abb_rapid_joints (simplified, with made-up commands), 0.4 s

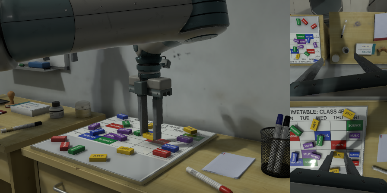R joints 100 52 -110 102 93 -77 -114, 601 -335 796, 0 0 -100, -30 -95 0, 44. L joints 106 17 -94 65 103 -97 48, 723 106 993, 0 0 -100, 0 100 0, 128. Torso joints 576. Base. Camera -201 -762 1107, 86 47 -22, 48 -88 -3
T_ROB_R: MoveAbsJ [100.3,52.2,-110.2,102.3,93.5,-76.7,-113.9], v10, fine, tool0;
T_ROB_R: g_MoveTo 43.5;
T_ROB_L: MoveAbsJ [106.0,17.2,-93.8,65.2,103.4,-97.2,48.4], v10, fine, tool0;
T_ROB_L: g_MoveTo 128.0;
Set_torso [576.4];
Set_base [0.0,0.0,0.0];

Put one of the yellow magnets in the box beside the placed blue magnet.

T_ROB_R: MoveAbsJ [100.2,52.6,-110.4,103.1,93.3,-76.5,-122.5], v20, fine, tool0;
T_ROB_R: g_MoveTo 40.9;
Set_base [0.1,0.0,0.0];
